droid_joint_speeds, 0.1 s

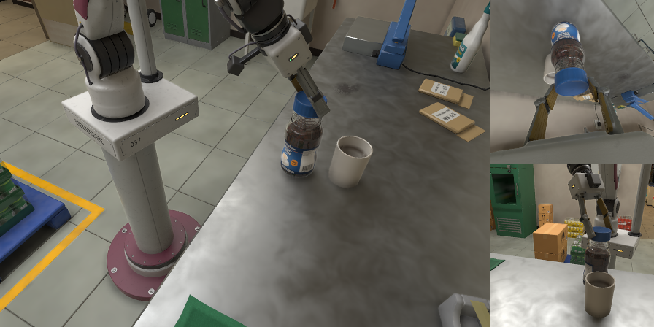R joints -1 15 103 41 49 -84, 560 143 197, 31 50 -81, -86 50 -2, 66. Camera 797 -386 539, -44 57 -69, 77 64 4

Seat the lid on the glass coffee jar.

[-0.02, 0.00, -0.01, 0.00, -0.01, 0.02, 0.71]
